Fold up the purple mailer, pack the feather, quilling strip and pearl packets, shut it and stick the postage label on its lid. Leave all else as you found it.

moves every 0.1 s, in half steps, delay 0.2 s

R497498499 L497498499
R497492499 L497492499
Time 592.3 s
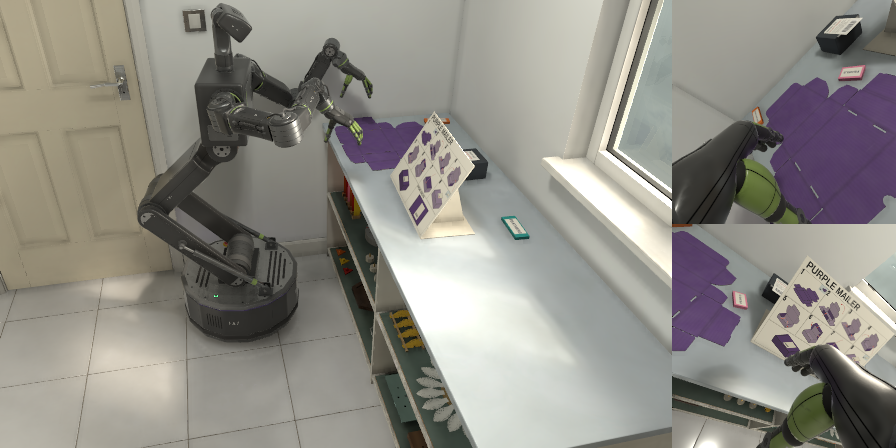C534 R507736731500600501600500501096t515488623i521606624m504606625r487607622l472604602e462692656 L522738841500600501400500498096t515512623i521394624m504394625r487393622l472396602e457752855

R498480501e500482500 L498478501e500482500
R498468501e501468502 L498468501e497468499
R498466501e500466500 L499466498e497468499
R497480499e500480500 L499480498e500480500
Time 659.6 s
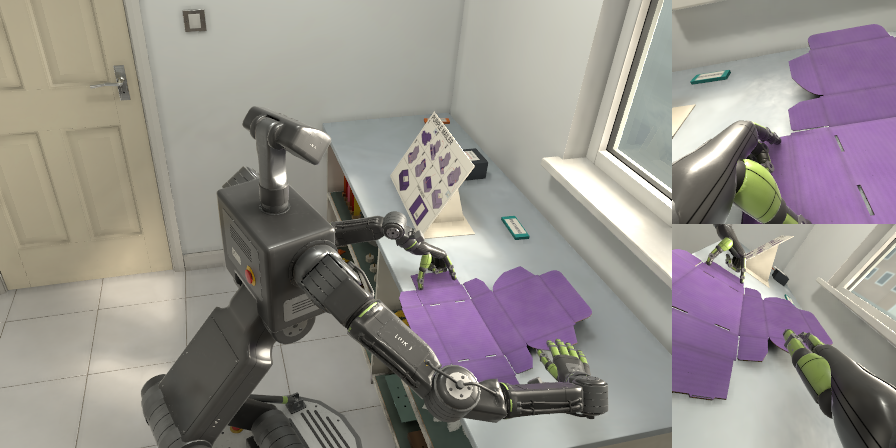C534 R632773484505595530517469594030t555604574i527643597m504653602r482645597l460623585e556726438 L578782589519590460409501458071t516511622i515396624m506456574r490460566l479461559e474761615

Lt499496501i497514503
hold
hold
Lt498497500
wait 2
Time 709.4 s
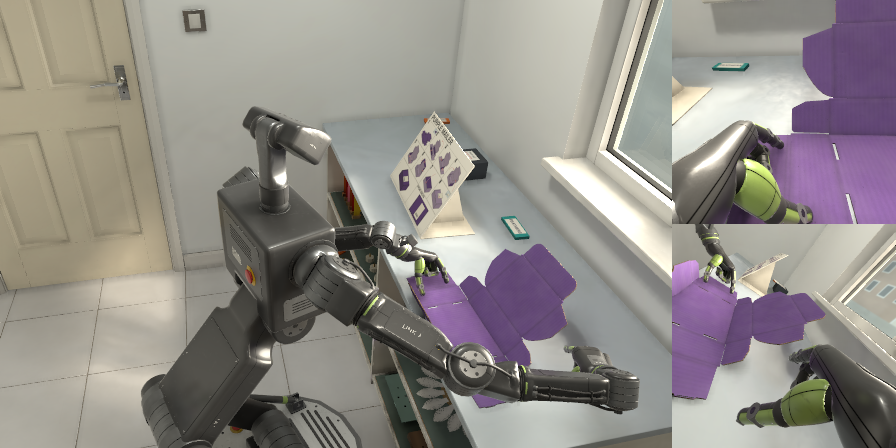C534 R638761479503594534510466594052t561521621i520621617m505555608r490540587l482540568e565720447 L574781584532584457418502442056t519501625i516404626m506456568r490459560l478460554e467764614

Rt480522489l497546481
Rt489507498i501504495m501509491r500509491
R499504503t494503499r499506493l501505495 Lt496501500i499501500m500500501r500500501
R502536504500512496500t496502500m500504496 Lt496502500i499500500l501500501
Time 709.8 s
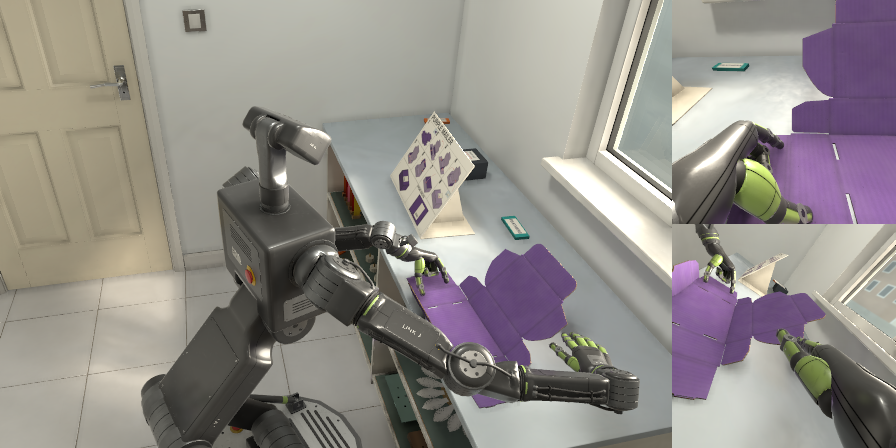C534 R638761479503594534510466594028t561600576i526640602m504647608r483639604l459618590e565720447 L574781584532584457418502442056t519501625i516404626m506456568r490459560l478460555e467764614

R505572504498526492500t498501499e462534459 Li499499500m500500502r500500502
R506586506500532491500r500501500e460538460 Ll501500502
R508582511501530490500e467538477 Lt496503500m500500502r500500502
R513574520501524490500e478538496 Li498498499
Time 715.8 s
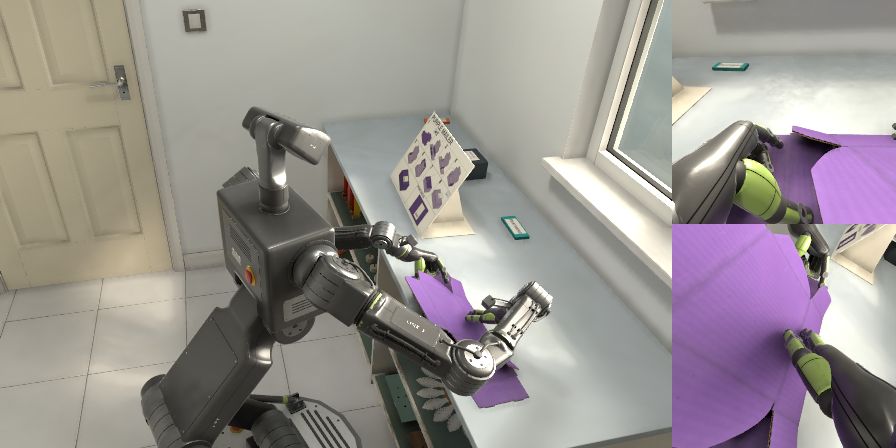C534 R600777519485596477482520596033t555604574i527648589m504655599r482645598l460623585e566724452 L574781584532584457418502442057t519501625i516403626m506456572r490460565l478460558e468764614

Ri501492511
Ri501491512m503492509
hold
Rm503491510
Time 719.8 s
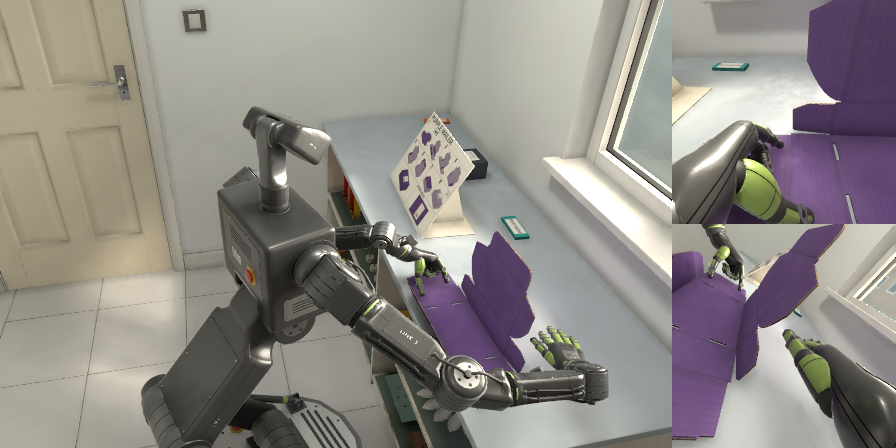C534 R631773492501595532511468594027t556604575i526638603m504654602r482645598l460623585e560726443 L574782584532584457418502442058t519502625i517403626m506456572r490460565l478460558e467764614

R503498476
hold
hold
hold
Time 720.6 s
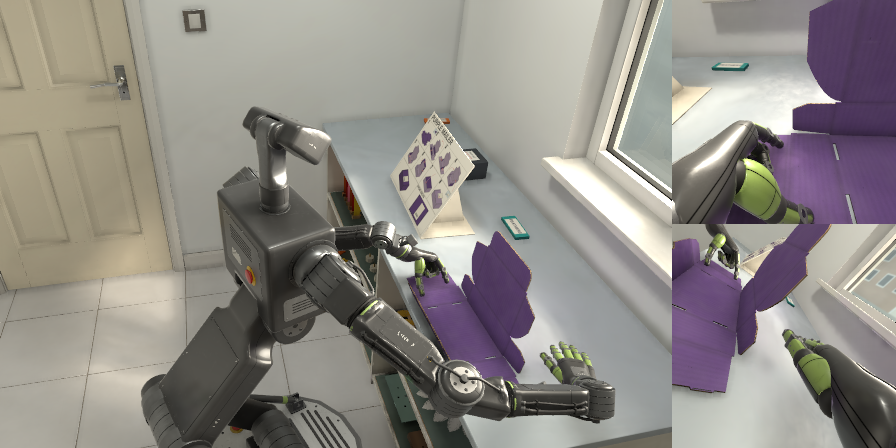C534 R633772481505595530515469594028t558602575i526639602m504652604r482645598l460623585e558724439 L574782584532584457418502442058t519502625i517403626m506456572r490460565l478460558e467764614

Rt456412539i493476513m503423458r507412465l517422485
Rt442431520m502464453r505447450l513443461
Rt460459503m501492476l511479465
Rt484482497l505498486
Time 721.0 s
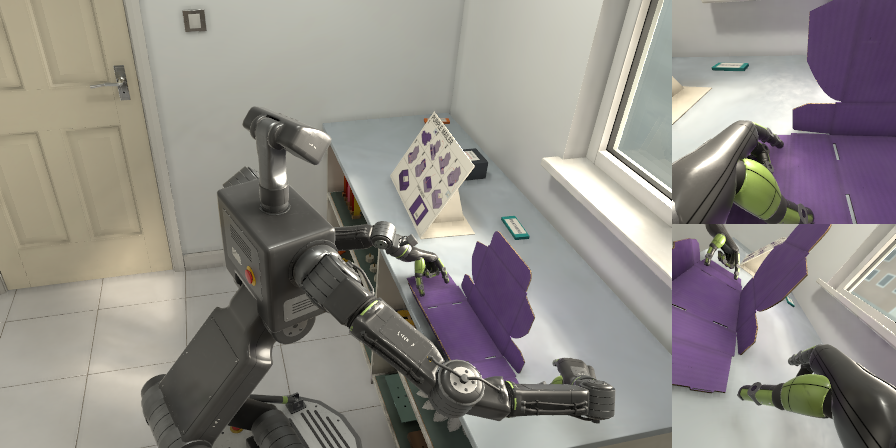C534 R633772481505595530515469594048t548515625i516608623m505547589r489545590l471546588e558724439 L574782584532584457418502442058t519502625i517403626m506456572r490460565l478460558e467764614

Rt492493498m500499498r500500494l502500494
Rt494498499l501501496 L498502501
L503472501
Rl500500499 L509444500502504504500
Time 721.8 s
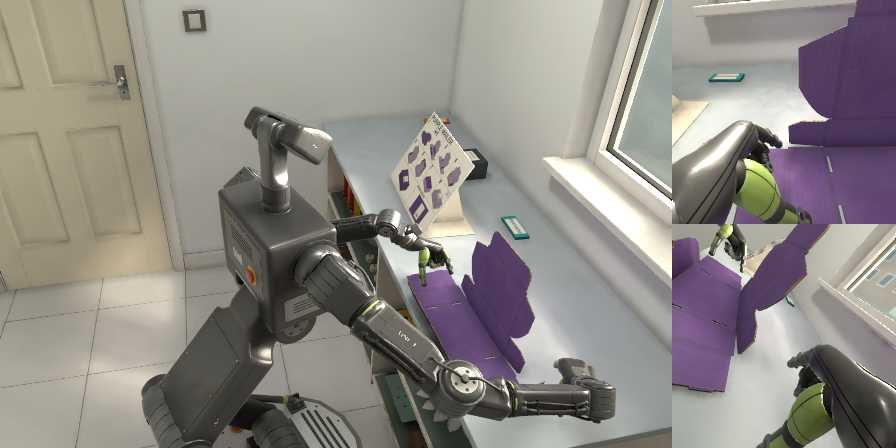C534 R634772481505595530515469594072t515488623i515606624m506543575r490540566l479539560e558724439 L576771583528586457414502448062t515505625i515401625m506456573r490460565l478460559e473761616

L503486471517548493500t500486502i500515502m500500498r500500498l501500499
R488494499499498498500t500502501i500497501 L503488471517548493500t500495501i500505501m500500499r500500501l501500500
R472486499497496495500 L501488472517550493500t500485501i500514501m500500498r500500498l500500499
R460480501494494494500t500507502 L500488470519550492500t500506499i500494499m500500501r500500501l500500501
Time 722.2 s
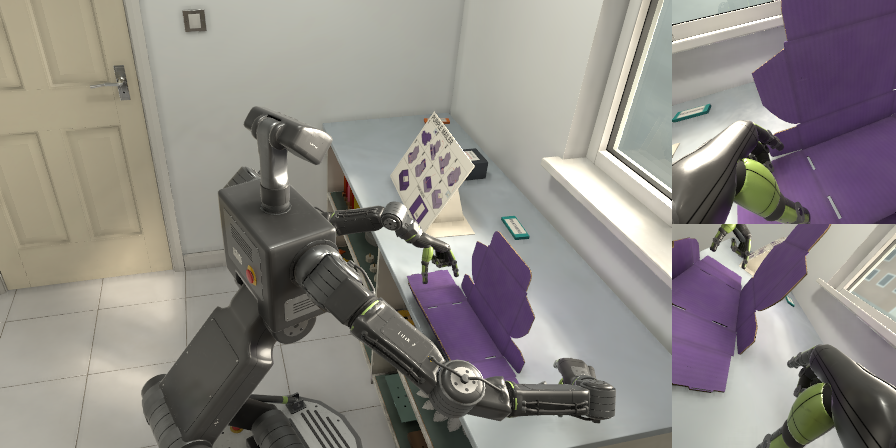C534 R633772481505595530515469594072t515488623i515606624m506543575r490540566l479539560e558724439 L577767577517590461402511481050t515497626i515410627m506456573r490460565l479461559e478755621

R457478500494492494500t500514503i500491502m500500498r500500498l500500498 L500488470519548492500t500492500i500509500m500500499r500500499l500500499
R457480500494492494500t500504501i500495501m500500499r500500499l500500499 L502490470517548493500t500508498i500492498m500500502r500500501l500500501
R457480500493492492500t500510502i500486503m500500498r500500499l500500499 L502490470517550493500t500494500i500506500m500501500r500499500l501500500
R457480500494492494500t500498499i500499500m500500501r500500501l500500501 L502488470517550493500t500506498i500494498m500500501r500500501l500500501
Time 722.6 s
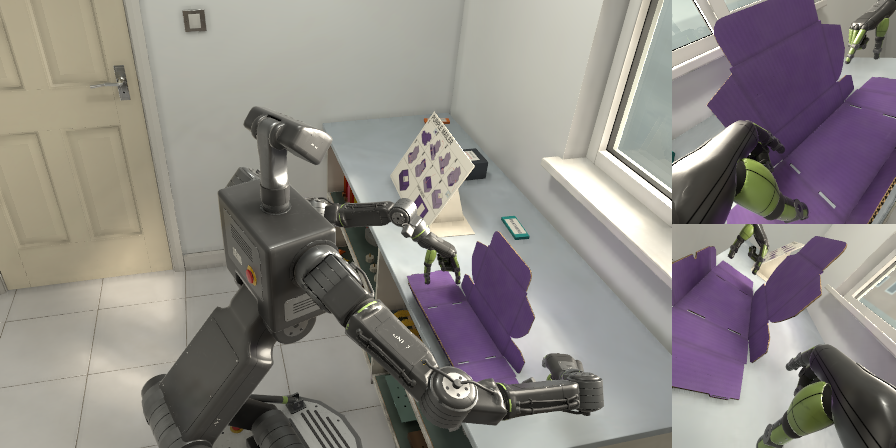C534 R626769481508596526509473596058t515498626i515598626m506543573r490540565l479539559e552720431 L577765571509595470403515520043t515493626i515414627m506456573r490460565l479461558e484748624

R457478500494492494500i500501499 L502488470519550492500t500495500i500505500
R459478499496492493500t500496498i500503498 L501490468519548492500t501482499i501518499m500500497r500500497l500500498
R458478498496492493500t500500499i500499499 L499490469519548492500t500503499i500496499m500500501r500500501l501500500
R456480499494492494500t500503500i500496500 L499488469519550492500t500507499i500491499r500500501l500500501
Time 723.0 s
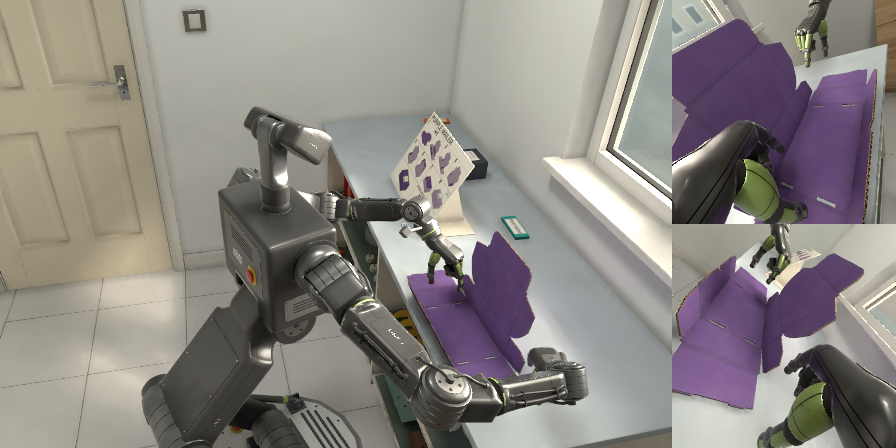C534 R617765481512597522502478597056t515498625i515595626m506543574r490540566l479539560e547710423 L578763564504598481419514557043t515493625i515414626m506456574r490460566l479461559e492741623

R457480500494492494500t500504500 L499488469517550493500m500500502
R459478499494492494500t500504500i500495500 L502494470517548493500
R459478499493492492500t500503500e483446493 L503500471517544493500
R457480500493492492500t500503500i500496500 L508520473513536495500t500499500i500501500
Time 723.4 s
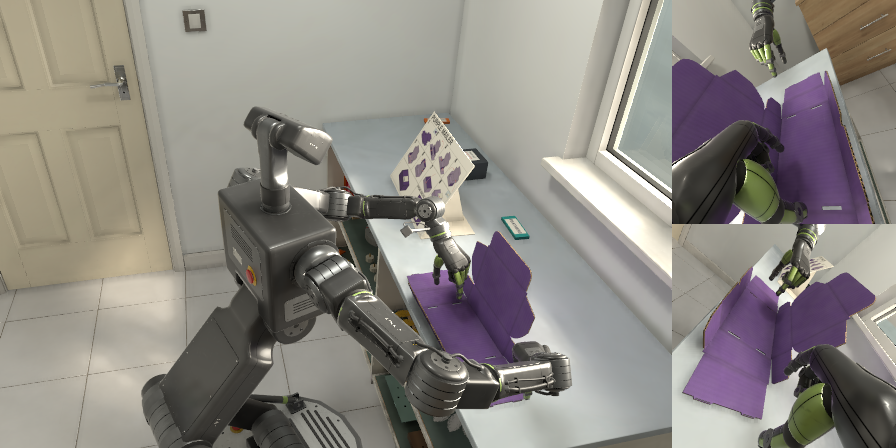C534 R608761481516597519495482598051t515501625i515591626m506543574r490540566l479539560e542696419 L578762558504600493447508584047t515495624i515410625m506457574r490460566l478461560e500734618

R458478502494492494500t500503500i500497500 L515546478510524497500t500499500e524482469
R458480502494492494500t500503500i500495500e477468494 L518564483505512497500e521484475
R460480501494492494500t500503500e472476490 L522570490502504499500e514492475
R469482501495494496500t500503500e478484493 L517564493e512494475
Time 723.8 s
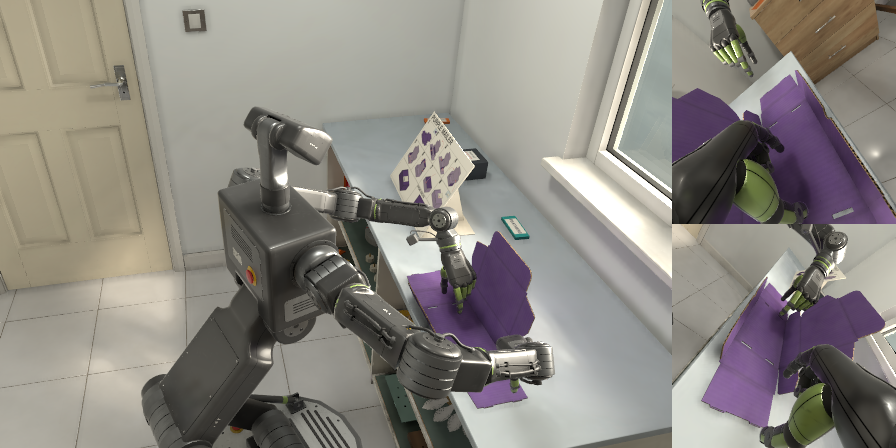C534 R599757481520597515488487598045t515505625i515586626m506543574r490540566l479539560e538683418 L581769552506600502468500595047t515495624i515411625m506457574r490460566l478461560e507730610

R484490500t500503500 L508548498e508496485
Rt500503500 L503530501e502500492
Rt500501500i500499500 Le500502496
Rt500507500i500491500m500500499r500501499l500500499 L497514504
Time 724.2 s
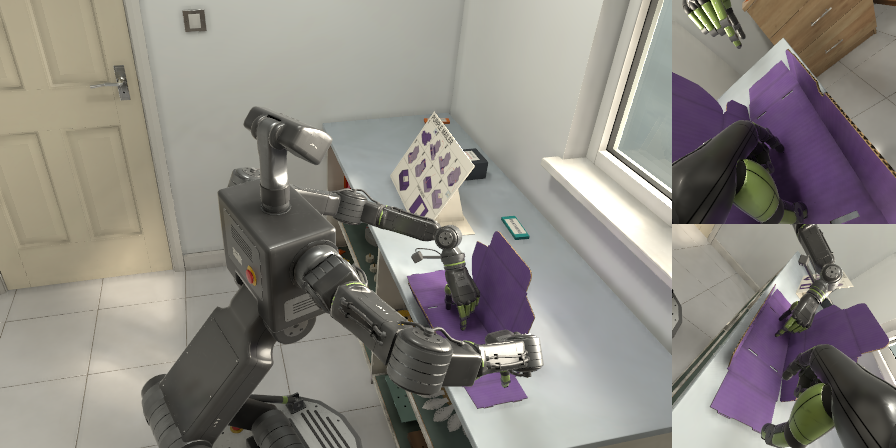C534 R594755481522597513485490598040t515508625i515583626m506543574r490540566l479539560e533679416 L585781551506600502469500595047t516496624i515412625m506457574r490460566l478461560e510728606

Rt500502500i499500500m500501500r500501500l501500500 Lt499498500
hold
Ri500505500m500500501r500500501
R499498503 Lt499497500i499498500
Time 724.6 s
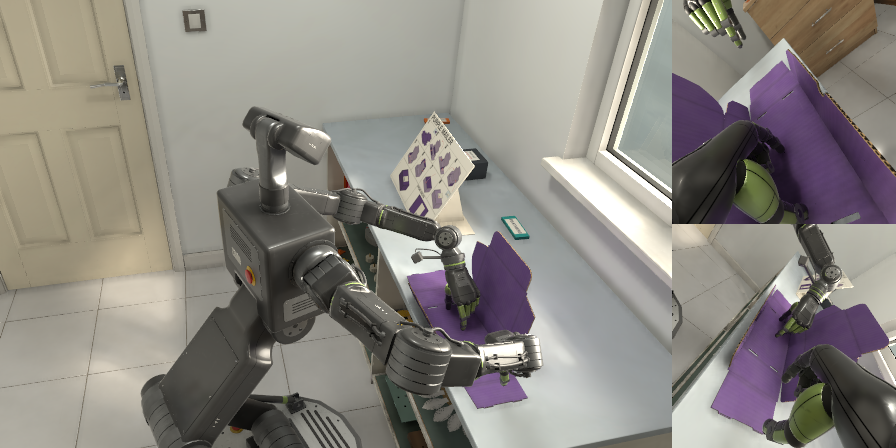C534 R594755481522597513484490598035t515512625i515580626m506544574r490541566l479539559e534679416 L585781551506600502469500595047t516497624i515412625m506457574r490460566l478461560e510728606

R499498507499498498500 L498514508 B500499498
R503498514 L497514515500498500500 B499498496
R504500520500498500500 L493514522500496500500t498496501 B499497493
R504500529501496502500 L493514529502494499500 B499496491
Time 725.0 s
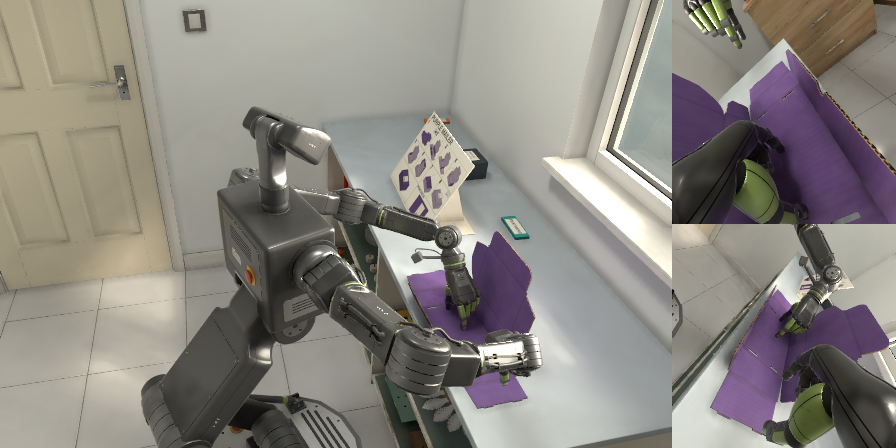C534 R594754481523597513484491598037t515511625i515583626m506544575r490540566l479539560e534679416 L585781551506600502470500595047t516496624i515412625m506457574r490460566l478461560e510728606

R506498536500494500500 L492514536500494500500 B498495488
R507498542500494500500 L490514544500494500500t498496500 B497494486
R507498546500494500500 L488514550500494500500t498496500i500503500 B497493484
R508498553500492500500 L486514553498492501500t499492500i501509500m500500498r500500498l501500498 B497493482
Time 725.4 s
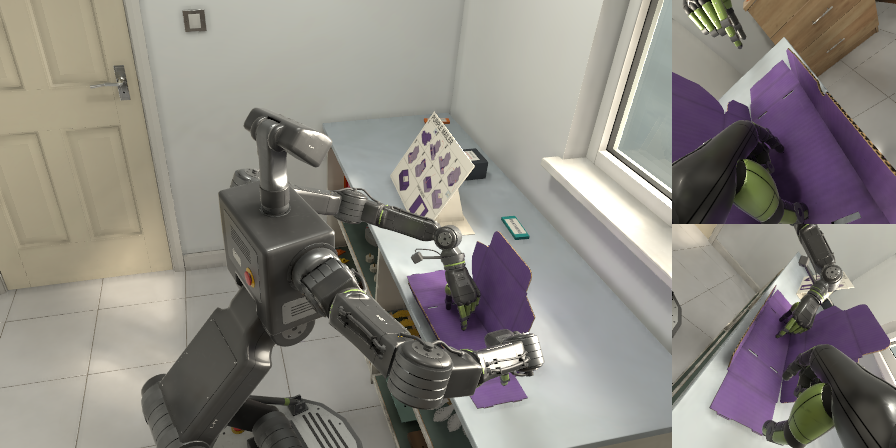C534 R594755481522597513484491598037t515511625i515583626m506544575r490540566l479539560e534684413 L585781551507600502469500595048t516496625i515411625m506457574r490460566l478461560e511728607

R509498559500492500500 L486514558498490501500t499487500i501515500m500500497r500500497e474508541 B497492480
R508498561500492500500 L484514563500492500500t500488500i501512500m500500497r500500497l501500497e474504544 B497491479
R509498563500490500500 L484514563500492500500t500491500i501506500m500500497r500500497e471506543 B497491479
R510498565500490500500 L482516564498490501500t499496500i500501500m500500497r500500497l500500498e469508544 B496491478
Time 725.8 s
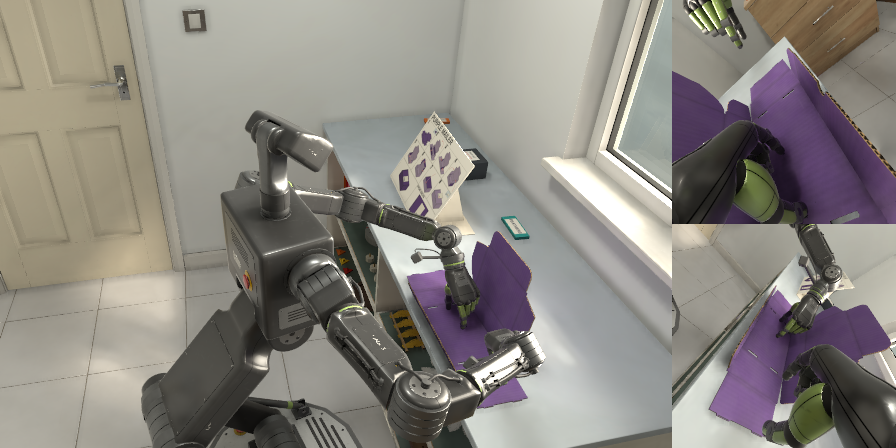C534 R594755482522597513484491598037t515511625i515583626m506544575r490540566l479539560e534697407 L585781551507600502468500595043t516494624i515416625m506457572r490460564l479461558e511729609

R511498567499490498500 L483516566499490503500t499498500i500499500m500500497r500500497l500500498e468508542 B496490477
R508498566499490498500 L480516565501490502500t499499500i500498500m500500497r500499498l500499498 B496490477
R510498565500492500500 L482516564500490500500t499500500i500497500m500500499r500499500l500499499 B496491478
R509498563500492500500 L483514561500492500500t499501500i500496500m500500501l500500501 B497491479
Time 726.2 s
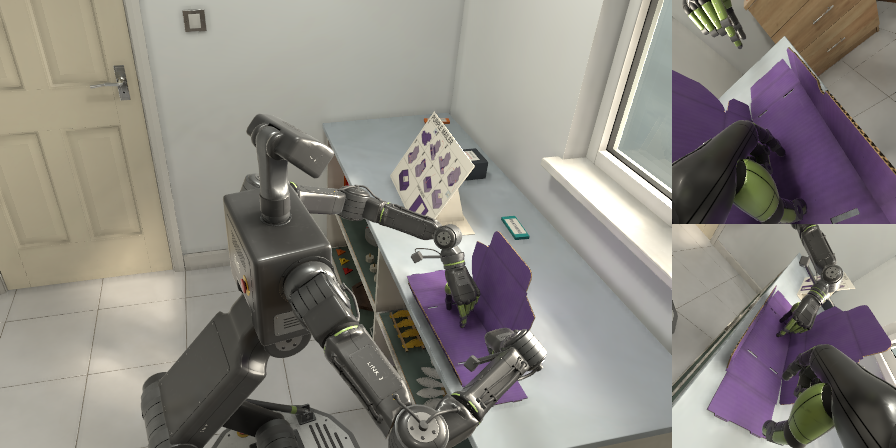C534 R595755482522597513483491598037t515511625i515583626m506544575r490540566l479539560e535715405 L585781552507600502468500595040t516492624i515418625m506456568r490460560l479460555e512728611

R505496561500490500500 L482514560499492503500m500500503r499500502 B497491480
R506498554500492500500 L485514556499492503500r499500502l500501502 B497492481
R506498549499494498500 L486514551500492500500t499502500i500497500m500500502r500500502 B497493483
R504496546499494498500 L486514546500494500500m500500502r500500502l501500502 B497494485
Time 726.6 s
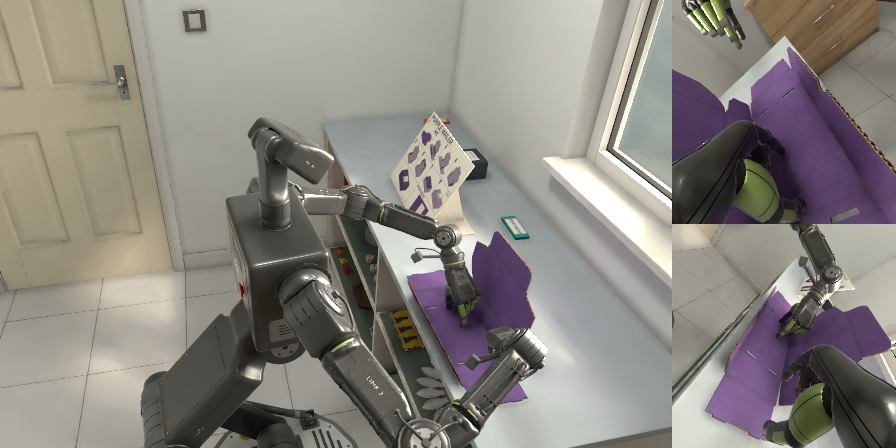C534 R595755482522597513483491598037t515511625i515583626m506544575r490540566l479539560e537725406 L585781552506600502468500595040t516491624i515416625m506457569r490459561l479460556e513729612

R503498539500494500500 L487514539500494500500 B498494487
R503498530500496500500 L488514533t499503500 B498495489
R503498523502496499500 L491514525498498501500m500500501r500500501 B499497491
R501498515 L492514518499498503500i500497500 B499498494
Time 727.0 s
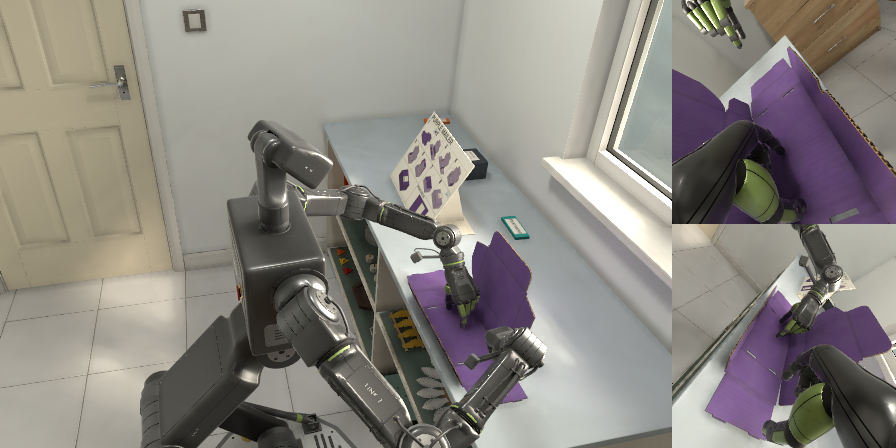C534 R595755482522597513483491598037t515511625i515583626m506544575r490540566l479539560e538728406 L585781552507600502468500595040t516491624i515416625m506457572r490459564l479460558e513729613

R500498509 L493514513
R500498504 L493514508500500500500
hold
hold
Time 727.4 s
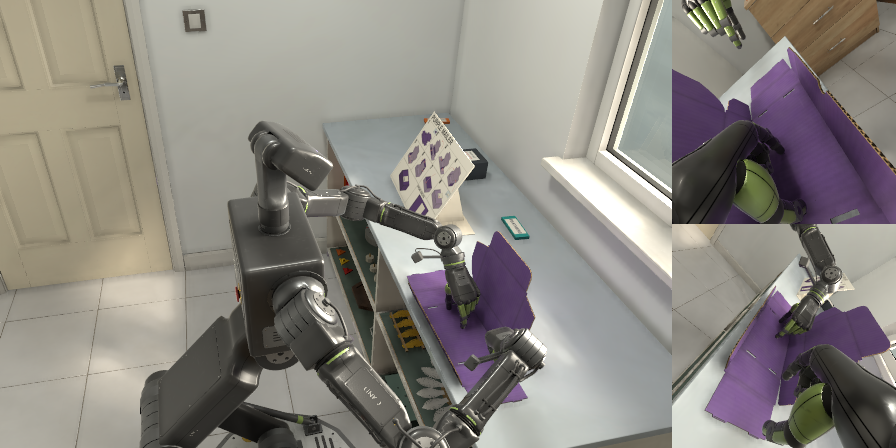C534 R595755482522597513483490598037t515511625i515583626m506544575r490540566l479539560e538729406 L585781552506600502468500595042t516492624i515414625m506457572r490459564l479460558e513729612

R493498504499500498500 L498500501500500500500
R462504523500498491500 L498506501l500500501
R430508542498496483500 L498514501
R413510549497494477500t500508499i500492499m500500499r500500499l500500499 L495516503t500502500i500497500m500500502r500500502l500500501
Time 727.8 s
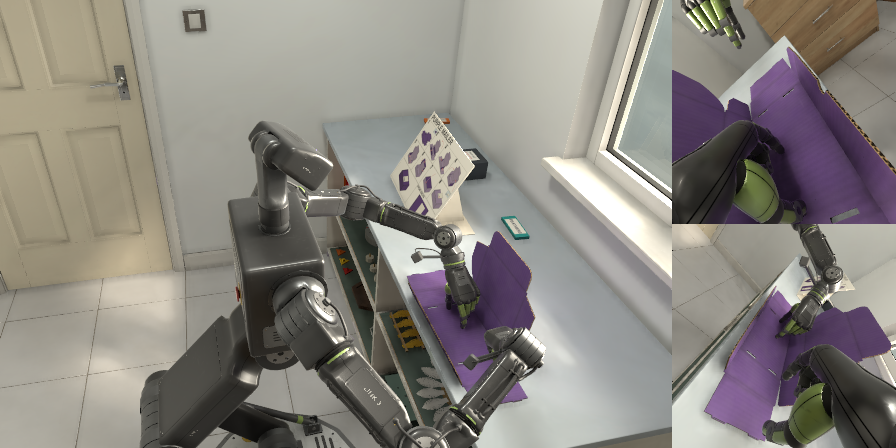C534 R594755483523596513483491598037t515511625i515583626m506544575r490540566l479539560e538729406 L585781552507600503468500595043t515493624i515414625m506457572r490459564l479460558e513729612

R413512549497494477500t500503500i500497500r499500500l499500500
R418514553497494481500t500512499i501489499m500500498r500500499l500500499 Lt500502501i500496501
R424514557498494483500t500499500i500499500m500500501r500500501l500500501 Li500495501
R438518567500496487500t500498500i500501500m500500501
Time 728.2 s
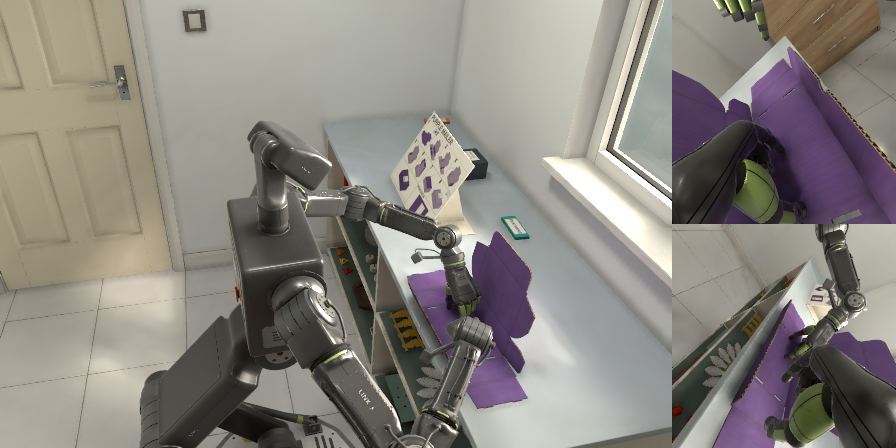C534 R576758494538592512478497597030t515516624i515578625m506544574r490540566l479539559e532731402 L586781551507600502468500595044t515494624i515414625m506457574r490459566l479460559e513729612

R456522574500498491500 Lt499503500i500494500
R473530572 Li500497499
R486536562l500500499
R495544546
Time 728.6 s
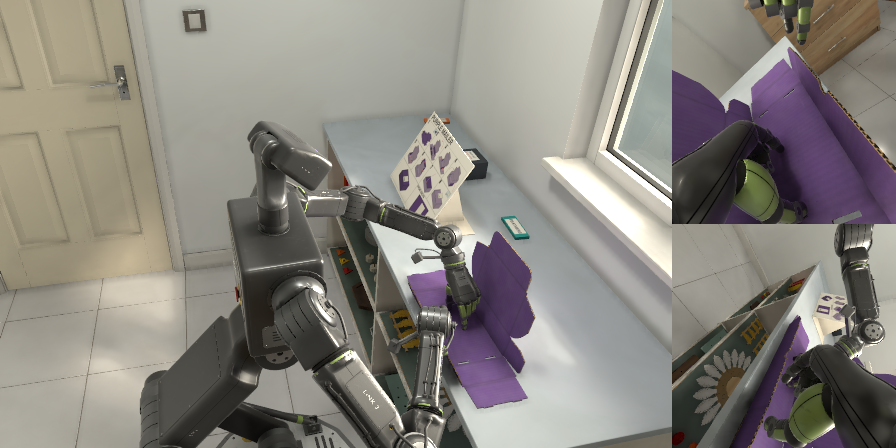C534 R564763508546588512475500597030t515516624i515577625m506544574r490540567l479539560e534739409 L586781551507600502468500595046t515494625i515411626m506457574r490459566l479460559e513729612

R504542529 Li500502500
R521518518499500503500
R537492514498500505500 Li500503500
R549484515498500505500
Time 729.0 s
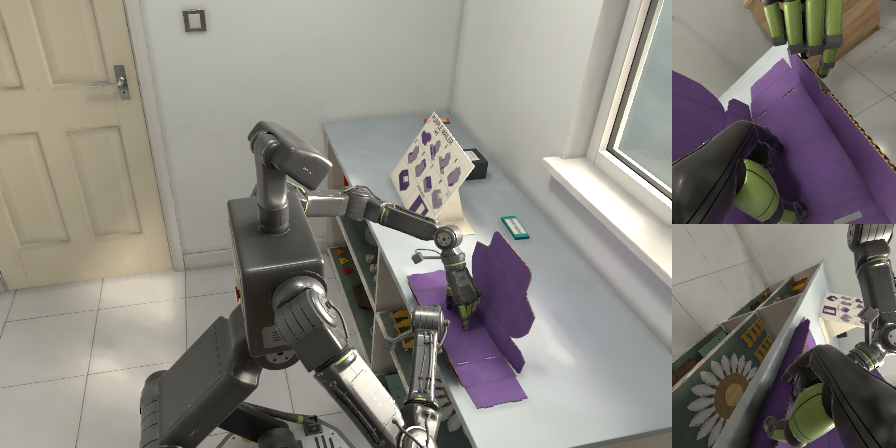C534 R565772517545588511475500597030t515515624i515578625m506544574r490540567l478539559e535747419 L586781551507600503468499595047t515495625i515409625m506457574r490459566l479460559e513729612

R551490514498500505500 Li500504500
R548498513498500505500t498500500i499501500
R543504513498500505500 Li501503501
R535510511498500505500 Lt500501499
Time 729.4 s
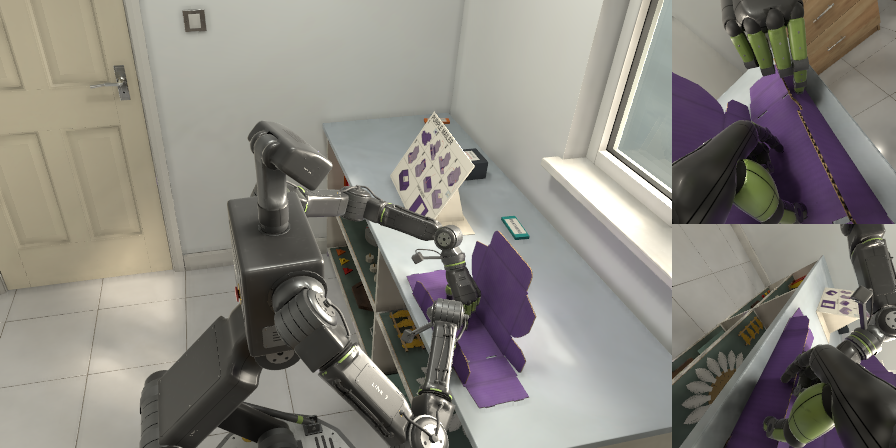C534 R575770520541591510475500597031t516515624i516577625m506544574r490540567l478539559e541745424 L586781551507600503468499595047t515496625i514411625m506457574r490459566l479460559e513729612

R527514508t498501500
R522516507499500503500i499501500
R519514506499500503500
R513512502 Li502503500
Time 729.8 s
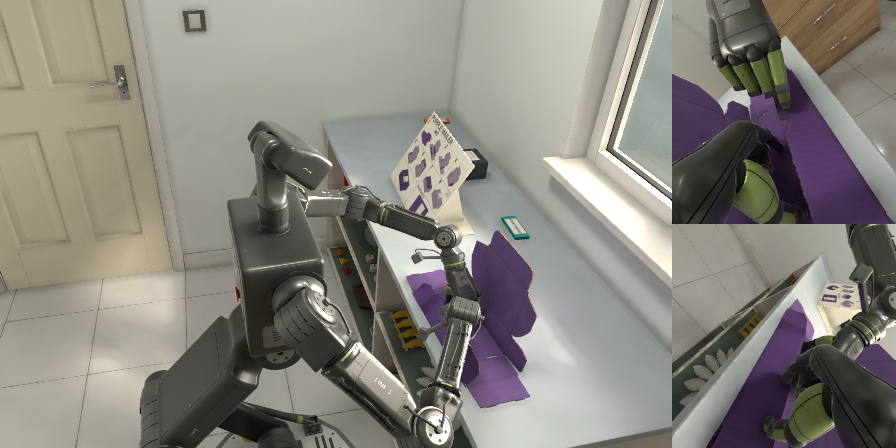C534 R581772522537592510475500597031t516515624i515578625m506544574r490540567l478539559e544744428 L586781551507600502468500595047t515496624i514411625m506457574r490459566l479460559e513729612

hold
Lt501500501i503503501
Ri499502501
Rt499502500 Lt502499501
hold
R507510501i498503500 Lt503499500
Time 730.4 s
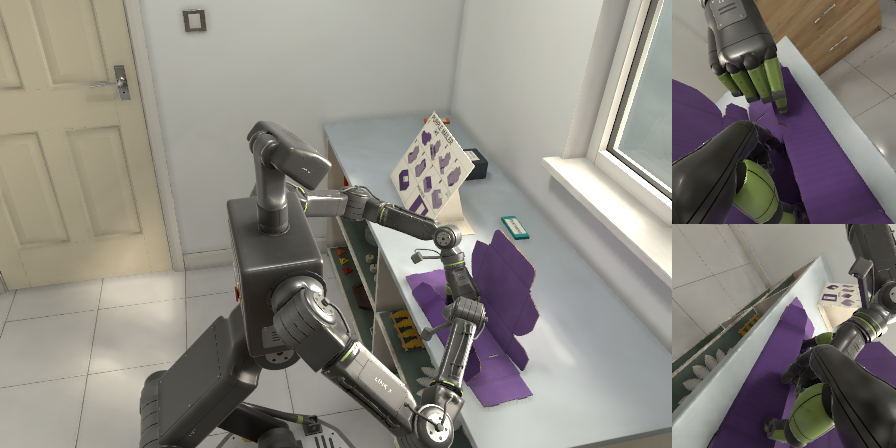C534 R583773522537593510474500597031t515515624i515577625m506544574r490540567l478539559e544744430 L586781552508600502468501595047t514496624i515412626m506457574r490459566l479460559e513729612

R509514500 Li502502500
R512518501i498504500 Lt504499501
R513522502 Lt504499501
R513526502
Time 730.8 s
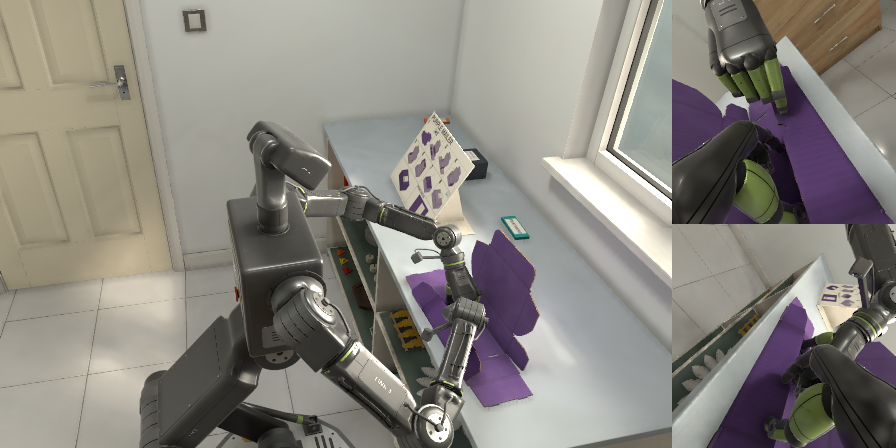C534 R583773522537592510474499597030t514515624i515577625m506544574r490540567l478539559e544744430 L586781552508600502468501595047t514496624i515412626m506457574r490459566l479460559e513729612

Ri499504500
Lt505498500
Rt501501500i499505501
hold
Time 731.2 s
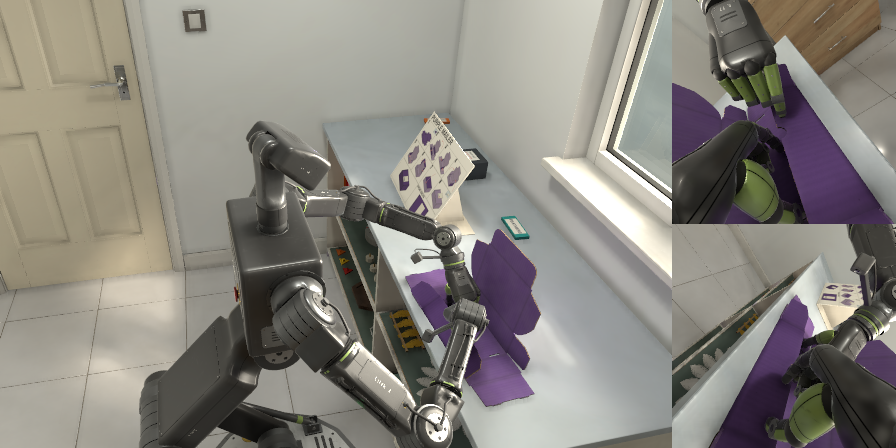C534 R584774523537592511474499597030t514515624i514577625m506544574r490540567l478539559e544745430 L586781552508600502468500595047t514496624i516412626m506457574r490459566l479460559e513729612

Rt502501500i500505501 Li501501500
hold
Ri500506501 Lt505497500
Li500501500
R506520499i499507500
R498510496
R490496494496502500500t502501500
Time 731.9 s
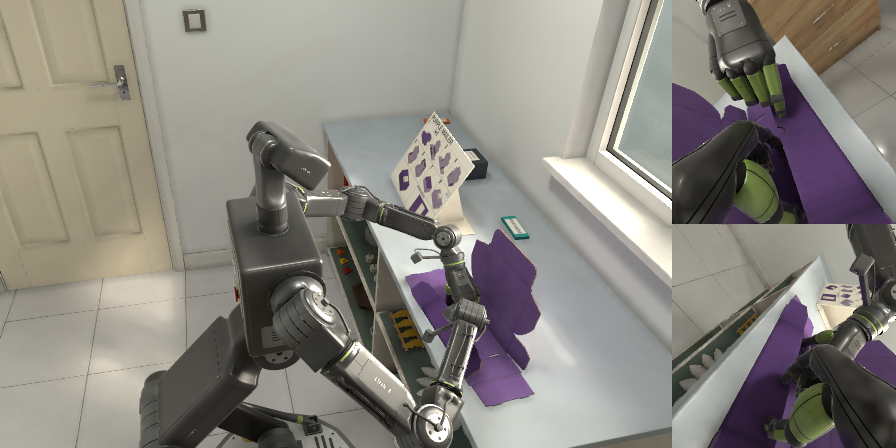C534 R584774523537592511474499597030t515515624i515577626m506544574r490540567l478539559e544745430 L586781552508600502468500595047t514496624i516411625m506457574r490459566l479460559e513729612

R476486493498502496500t501500500i500506500 Lt504497501
R461478491500502496500t499500500 Lt504496501
R449480486502502495500t499499500
R444488485501500493500i500500501 Li499501500
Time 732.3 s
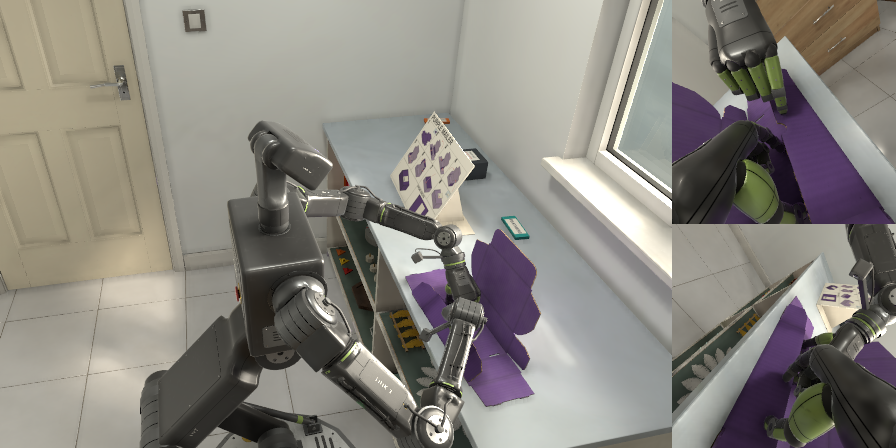C534 R582772522538592510475500597032t516516624i514582625m506544574r490540567l478539559e543744428 L586781552507600502469501595047t515496624i516412625m506457574r490459566l479460559e513729612

R441496484501500493500i500498501
R447498481501500493500i500496500 Lt504495500
R460482472502500495500i501496499 Lt504495501
R476464456501500497500
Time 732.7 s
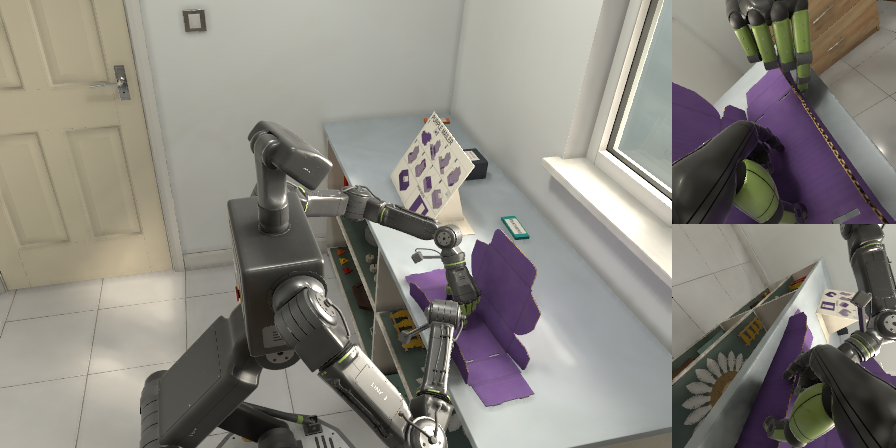C534 R570769518543590511475500597033t515515624i515583626m506544574r490540567l478539559e539745422 L586781552507600502469500595047t515496624i516412625m506457574r490459566l479460559e513729612

R497462436i500498500
R514470420
R522478413 Lt504495500i499501501
R522484418
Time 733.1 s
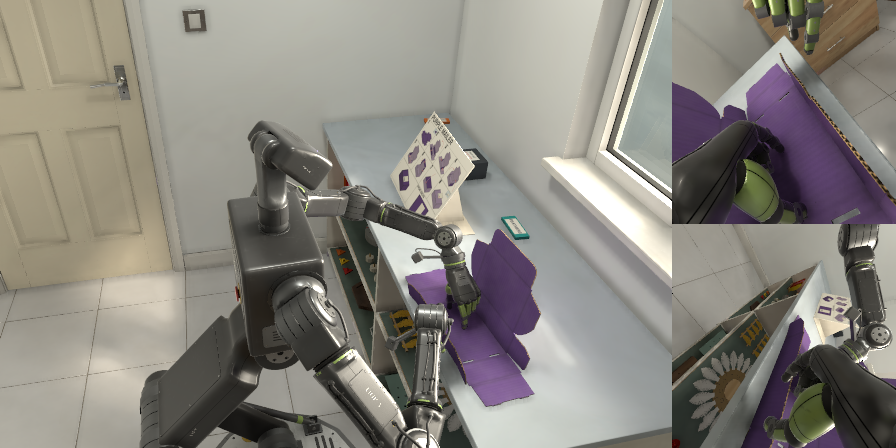C534 R565763509546588511475500597031t515515624i515579625m506544574r490540567l478539559e535740411 L586781552507600503469500595046t515495625i515412625m506457574r490459566l479460559e513729612

R514490449
R505496484
hold
hold
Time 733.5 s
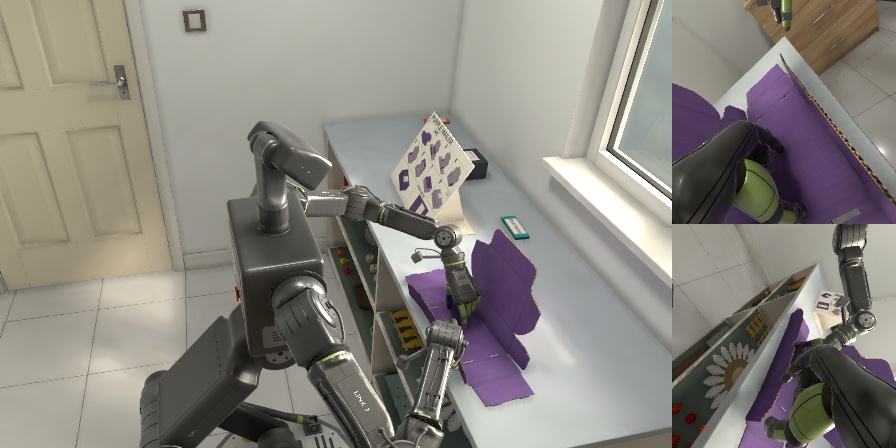C534 R568760492546588512475500597031t515515624i515578625m506544574r490540567l478539559e527728397 L586781552508600502469500595046t515495624i515412626m506457574r490459566l479460559e513729612

R506492494509518520500
R511484487516534542500 Li500500499
R513482482519540549500
R513484482519540549500t500498500i500502500
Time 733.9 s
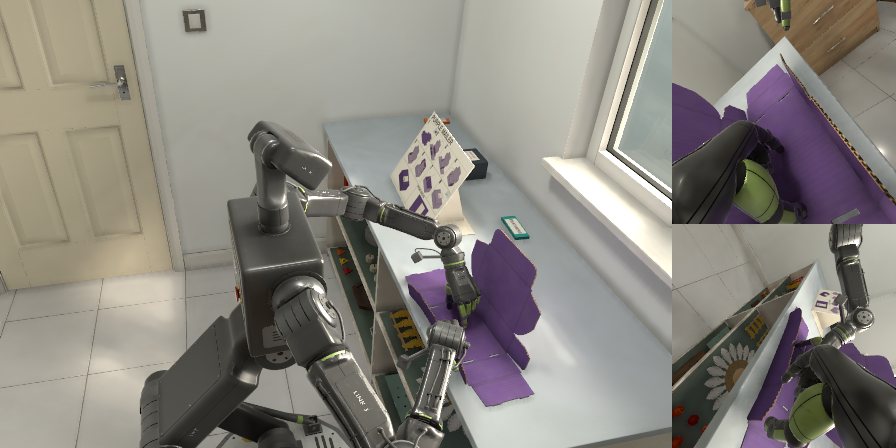C534 R569759492541591512480496598031t515515624i515578625m506544574r490540567l478539559e527728396 L586781552507600502469501595046t515495624i515412626m506457574r490459566l479460559e513729612

R511488483518540550500
R511492483518540550500i500502500
R513500482519540549500
R512512480519540549500 Lt504495500
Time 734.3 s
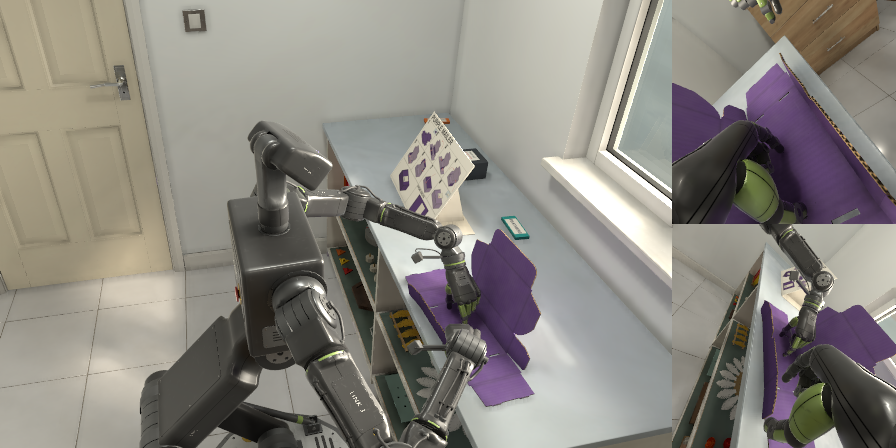C534 R570756488509598518515480597033t515514624i515579625m506544574r490540567l478539559e525725394 L586781552507600503469500595046t515495624i515412625m506457574r490459566l479460559e513729612

R510522481519540549500 Li500500501
R507530480518540547500t500498500i500502500
R509536479518540547500
R509542479519540549500t500498500i500502500 Lt503495501
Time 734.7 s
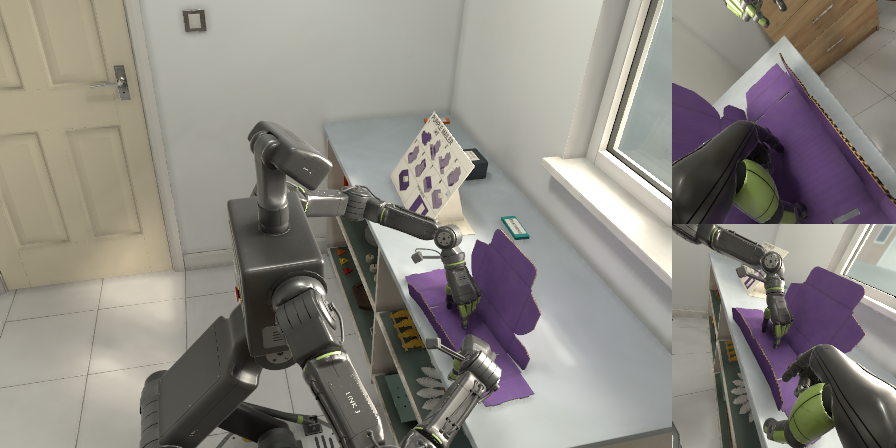C534 R572758484481592535551479583033t515513624i515580625m506544574r490540567l478539559e521724391 L586781552507600502469500595046t515495624i515412625m506457574r490459566l479460559e513729612

R507544480519540549500
R506540481517536545500t500499500i500501500
R503524489510522527500
Li499499499
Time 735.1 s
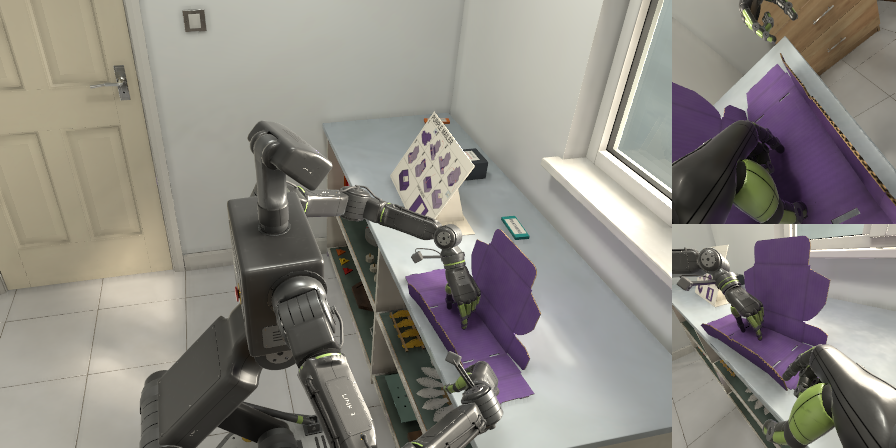C534 R573766480464574557579493560037t515511624i515582625m506544574r490540567l478539559e516725389 L586781552507600502468500595046t515495624i515412626m506457574r490459566l479460559e513729612

R499500503498500501500
hold
Li500499500
Rt500501500i500499500
